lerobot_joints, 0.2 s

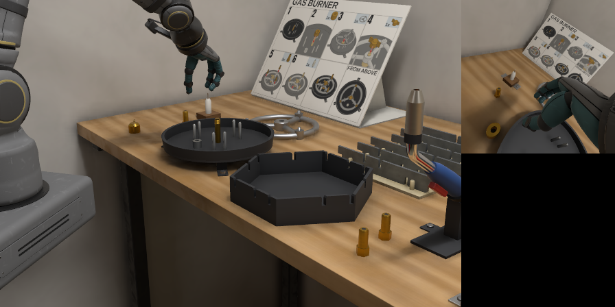R joints 15 15 -13 109 44 23 -29, 519 -163 969, 14 25 -96, 88 -47 1, 43, tips 12 11 104, 18 67 106, 3 66 105. Torso joints 524. Base. Camera -659 -649 1255, 89 32 -33, 33 -94 -2
{"j1.pos": 15.1, "j2.pos": 14.8, "j3.pos": -13.3, "j4.pos": 109.3, "j5.pos": 43.9, "j6.pos": 23.3, "j7.pos": -29.1, "grip.pos": 53, "thumb_x.pos": 12.2, "thumb_y.pos": 11.3, "thumb_z.pos": 104.4, "index_x.pos": 18.2, "index_y.pos": 67.3, "index_z.pos": 105.7, "middle_x.pos": 3.4, "middle_y.pos": 66.2, "middle_z.pos": 105.2, "t1.pos": 523.7, "forward.pos": 0.0, "left.pos": 0.0, "turn_left.pos": 0.0}

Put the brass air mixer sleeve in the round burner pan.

{"j1.pos": 0.3, "j2.pos": 12.9, "j3.pos": -18.5, "j4.pos": 112.6, "j5.pos": 18.2, "j6.pos": 18.8, "j7.pos": -20.6, "grip.pos": 52, "thumb_x.pos": 13.2, "thumb_y.pos": 12.3, "thumb_z.pos": 104.4, "index_x.pos": 18.2, "index_y.pos": 66.3, "index_z.pos": 105.7, "middle_x.pos": 3.4, "middle_y.pos": 66.4, "middle_z.pos": 105.1, "t1.pos": 523.7, "forward.pos": -0.1, "left.pos": 0.1, "turn_left.pos": 0.0}
